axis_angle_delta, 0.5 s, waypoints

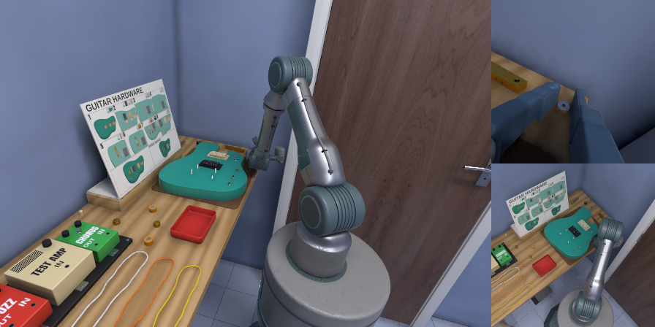R 374 -554 16, 25 -93 -28, -96 -28 8, 21. Base. Camera 85 601 575, 26 -84 -47, -94 -34 9

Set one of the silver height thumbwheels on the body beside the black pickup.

position: 0.0 0.1 -0.4; rotation: -0.98 0.21 0.00 0.6; gripper: 1.2
base: 0.0 0.0 0.0
